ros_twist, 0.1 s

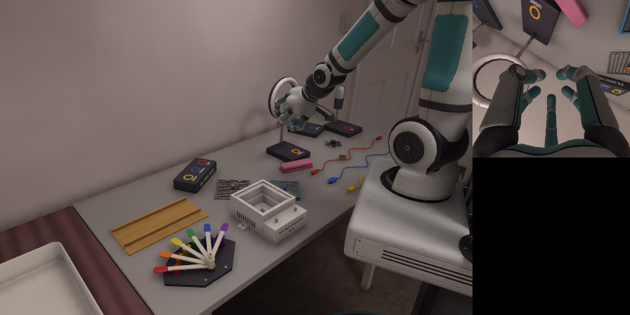R 458 -264 208, 57 -38 -73, 69 70 18, 40, tips 0 -28 146, 26 -9 147, 16 23 147, -16 23 147, -27 -9 146. Base. Camera 119 756 611, 41 -79 -46, -89 -46 0

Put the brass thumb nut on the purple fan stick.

twist: {linear: {x: -0.139, y: -0.185, z: 0.000}, angular: {x: 0.01, y: 0.70, z: 0.05}}
gripper: {position: 0.041}
thumb: {thumb_x: 0.000, thumb_y: 0.000, thumb_z: 0.000}
index: {index_x: 0.000, index_y: 0.000, index_z: 0.000}
middle: {middle_x: 0.000, middle_y: 0.000, middle_z: 0.000}
ring: {ring_x: 0.000, ring_y: 0.000, ring_z: 0.000}
little: {little_x: 0.000, little_y: 0.000, little_z: 0.000}
cmd_vel: {linear: {x: 0.000, y: 0.000}, angular: {z: 0.00}}
